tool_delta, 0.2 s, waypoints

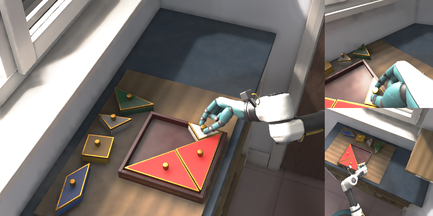R 123 1014 897, -68 68 -27, -35 2 94, 6, tips 15 32 125, 16 61 125, 7 45 62, -10 43 56, -22 41 51. Base. Camera 1084, 0 72 69, 100 0 0

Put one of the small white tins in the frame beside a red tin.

R505500496500500500512t501488499i499511500m500499503r500498502l500500502 B500500500
